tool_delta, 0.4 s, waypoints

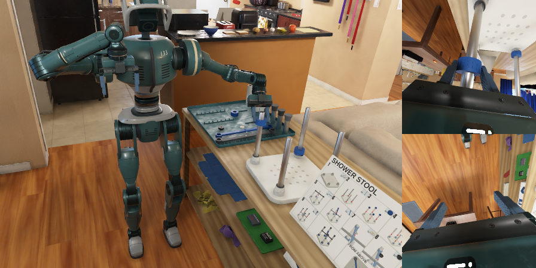R -286 431 1120, 0 100 0, 93 0 36, 110. L 307 641 1334, 4 72 -70, 100 1 6, 51. Base. Camera 909, 2 48 88, 100 -4 0

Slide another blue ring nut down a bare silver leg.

R500500500 L578500578500500500490
